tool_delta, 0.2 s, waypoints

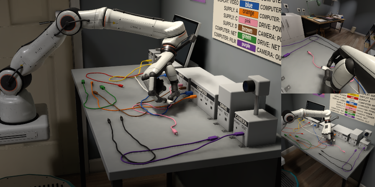R 93 480 1368, 24 91 -34, -83 2 -55, 1, tips 25 50 155, 27 81 157, 9 64 89, -14 61 79, -32 60 72. Base. Camera 1327, 0 31 95, 100 1 0

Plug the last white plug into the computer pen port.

R523507511503501494499t503519490i503482489m500500500r499500500l501499500 B500500500
